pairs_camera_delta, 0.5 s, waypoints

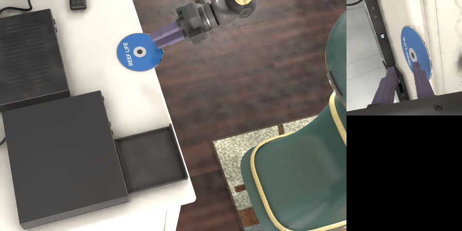R -38 -189 1281, -91 38 18, 32 34 89, 28. Camera 1096, 5 -46 -89

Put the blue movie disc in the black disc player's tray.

position x=+35 y=+1 z=+24 rotation rx=-4.9 ry=-15.6 rz=+7.3
